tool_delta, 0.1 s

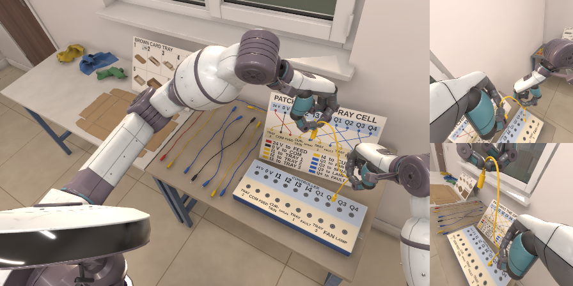R 272 730 411, -25 97 1, 6 1 100, 0, tips 24 51 134, 28 67 135, 8 54 85. L 173 570 474, 12 97 -23, -89 0 -46, 0, tips 25 -46 134, 28 -65 136, 9 -56 79. Base. Camera 1084, -11 78 62, 99 14 0

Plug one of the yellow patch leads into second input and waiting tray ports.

R500500500500500500501t501503498i500498499m500500499 L500500500500500500501t500495498i501505497m500500500 B500500500
